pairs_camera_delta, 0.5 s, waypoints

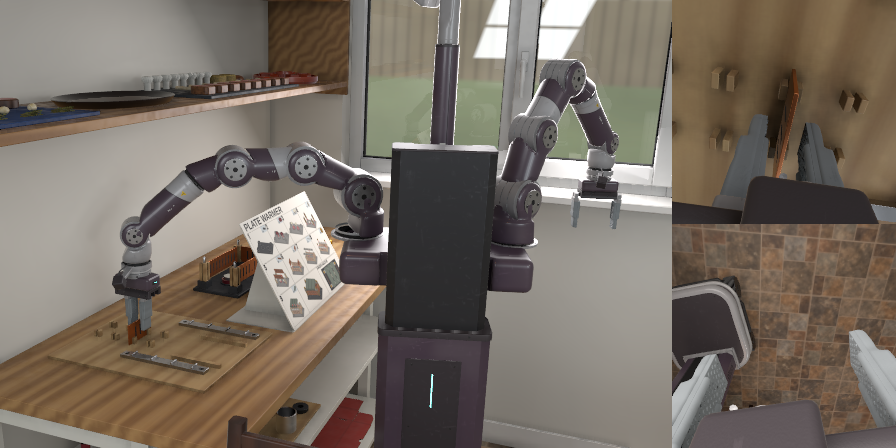R 710 -3 1931, -2 97 26, 100 4 -8, 94. L -469 235 1670, -2 97 25, 93 11 -35, 26. Base. Camera 717, 2 -97 -26

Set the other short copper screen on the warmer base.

R: position x=+0 y=+0 z=+0 | L: position x=+0 y=+0 z=+1 rotation rx=+0.0 ry=+0.0 rz=+0.1 grip=-20 | base forward=+0 left=+0 turn_left=+0.0
